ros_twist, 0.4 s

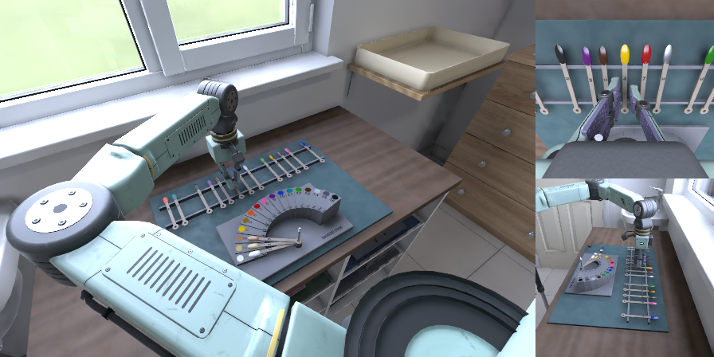R 755 -98 50, 0 0 -100, -7 -100 0, 14. Base. Camera 273 91 546, 60 -38 -70, -57 -82 -3

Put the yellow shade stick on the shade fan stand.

twist: {linear: {x: 0.000, y: 0.000, z: -0.024}, angular: {x: 0.00, y: 0.00, z: 0.00}}
gripper: {position: 0.014}
cmd_vel: {linear: {x: 0.000, y: 0.000}, angular: {z: 0.000}}
